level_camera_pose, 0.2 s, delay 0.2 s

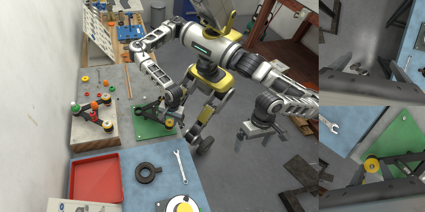R 76 751 510, 0 100 0, -93 0 37, 43. L 374 628 318, 6 97 -25, -97 0 -23, 110. Base. Camera 836, 3 78 63, 100 -3 0
R519688377500600500407500537043 L594657330506597475403500477110 B500500500

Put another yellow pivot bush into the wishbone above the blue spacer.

R519688378500600500407500538054 L593657330
